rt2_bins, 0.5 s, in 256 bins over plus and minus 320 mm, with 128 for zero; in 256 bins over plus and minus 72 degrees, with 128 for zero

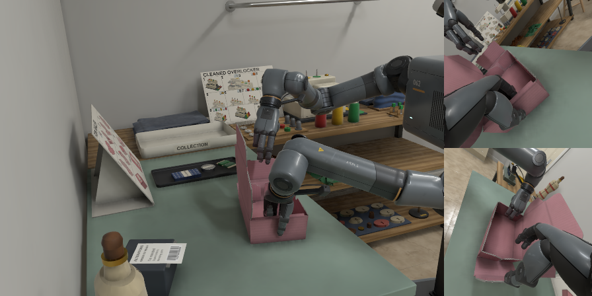R 596 -68 160, 7 -14 -99, 44 89 -9, 65, tips 17 8 124, 28 91 125, 6 88 125, -13 40 66. L 626 167 38, 11 2 -99, 10 99 3, 3, tips 19 -36 122, 24 -56 122, 6 -56 121, -14 -43 57. Base. Camera 865 1033 581, -11 -94 -33, -99 14 -5

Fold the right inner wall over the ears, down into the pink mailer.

0 118 102 131 158 115 120 115 128 128 128 128 124 128 128 127 128 128 128 128 128 128 128 128 128 128 255 128 128 128 128 128 128 128 128 128 128 128 128 128 128 128
